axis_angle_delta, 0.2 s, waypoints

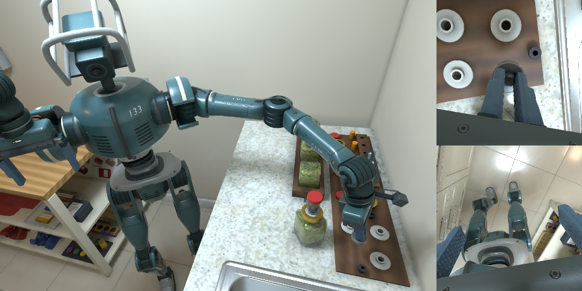R 321 -147 396, 0 0 -100, 0 -100 0, 110. L 564 566 111, 20 14 -97, 57 -82 0, 12. Base. Camera 855 146 761, -77 16 -61, 29 95 -11

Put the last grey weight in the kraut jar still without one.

right position: 0.0 0.0 0.0
left position: -2.4 0.3 4.2; rotation: 0.02 0.00 1.00 2.1; gripper: 0.0
base: 0.0 0.0 0.0
